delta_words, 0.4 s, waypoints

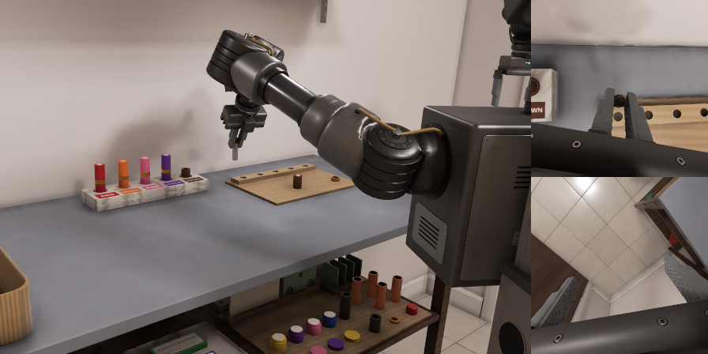R 689 197 1475, 0 100 0, -98 0 -17, 110. L -66 347 1474, -23 86 45, 89 0 45, 15. Base. Camera 460, 1 29 96, 100 -5 0

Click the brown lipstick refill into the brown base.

R right 0 L left 89 up 7 near 56 ccw 1 close 15 B500500500
